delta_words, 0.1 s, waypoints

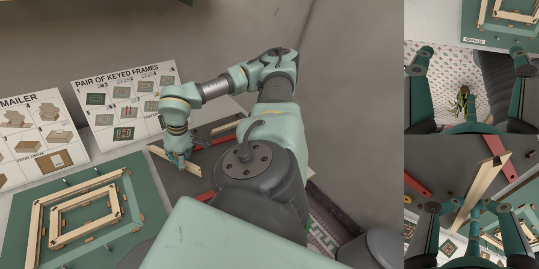R -73 512 390, -3 100 -1, -72 -3 -69, 13, tips 0 -22 146, 11 8 143, 1 8 144. L -418 340 13, 0 100 0, 42 0 91, 142, tips 0 82 147, 71 -41 147, -71 -41 147. Base. Head -65 44. Camera 619, 0 70 71, 100 0 0

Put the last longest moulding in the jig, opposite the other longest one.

R left 50 near 48 ccw 18 open 10t500531482i473483477m527476468 L right 0 tipaway 0 B500500500 E503501
